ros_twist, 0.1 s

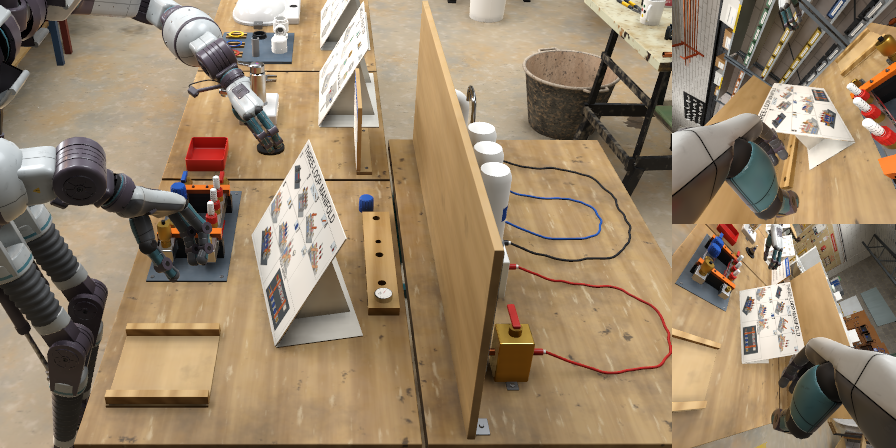R 490 -582 336, 37 -30 -88, 57 82 -3, 36, tips 21 30 153, 30 86 155, 5 87 155. L 591 122 194, 46 -8 -89, -39 88 -27, 53, tips 21 -21 153, 30 -95 154, 6 -95 155. Base. Camera 732 -1712 1185, 2 83 -56, 100 -2 1

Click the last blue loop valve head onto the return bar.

right_twist: {linear: {x: 0.000, y: 0.000, z: 0.000}, angular: {x: 0.00, y: 0.00, z: 0.00}}
right_gripper: {position: 0.036}
right_thumb: {thumb_x: 0.000, thumb_y: 0.000, thumb_z: 0.000}
right_index: {index_x: 0.000, index_y: 0.000, index_z: 0.000}
right_middle: {middle_x: 0.000, middle_y: 0.000, middle_z: 0.000}
left_twist: {linear: {x: 0.146, y: 0.012, z: -0.034}, angular: {x: -0.53, y: 0.05, z: 0.98}}
left_gripper: {position: 0.054}
left_thumb: {thumb_x: 0.000, thumb_y: 0.000, thumb_z: 0.000}
left_index: {index_x: 0.000, index_y: 0.000, index_z: 0.000}
left_middle: {middle_x: 0.000, middle_y: 0.000, middle_z: 0.000}
cmd_vel: {linear: {x: 0.000, y: 0.000}, angular: {z: 0.00}}
